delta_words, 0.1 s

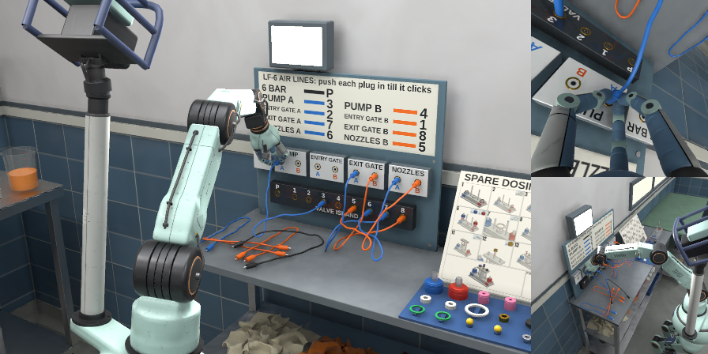R 9 596 1911, 28 84 46, -86 0 51, 4, tips 0 -20 144, 3 2 146, -6 2 147. Base. Camera 1677, -1 32 95, 100 3 0

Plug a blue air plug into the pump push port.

R right 4 down 2 away 7 tipaway 0 open 38t500529482i463478458m539479456 B500500500
